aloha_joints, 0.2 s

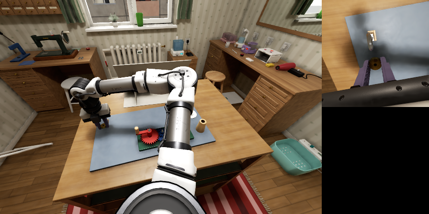R joints 17 106 -94 108 -77 82 72, 621 287 54, 1 0 -100, 31 -95 1, 25. Torso joints 588. Base. Head 0 44. Camera 252 0 543, 72 0 -70, 0 -100 0
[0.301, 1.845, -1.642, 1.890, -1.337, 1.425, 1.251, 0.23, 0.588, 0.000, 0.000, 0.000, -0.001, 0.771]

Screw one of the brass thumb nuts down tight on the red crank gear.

[0.424, 1.863, -1.545, 1.976, -1.292, 1.483, 0.913, 0.01, 0.588, 0.000, 0.000, 0.000, -0.002, 0.770]
